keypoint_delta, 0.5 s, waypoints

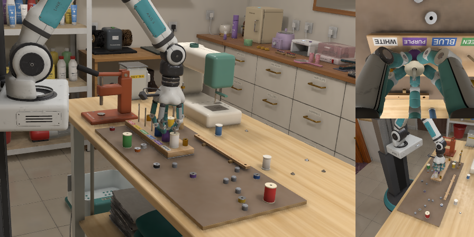R -9 526 1529, -3 100 -3, 42 4 91, 25, tips 0 -21 146, 19 -7 146, 12 17 147, -11 16 147, -20 -6 146. Camera 1410, 2 31 95, 100 -5 0

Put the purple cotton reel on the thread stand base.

R500500500498499496502500504t500499500i501500500m501502500r499502500l498500500
